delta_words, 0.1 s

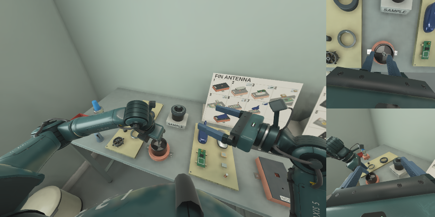R 160 255 255, -69 19 70, 71 -1 70, 110. L -38 401 281, 16 94 30, 88 0 -47, 36. Base. Camera 520, 0 65 76, 100 0 0

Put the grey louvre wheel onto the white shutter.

R right 0 L left 43 down 6 away 8 ccw 3 B500500500
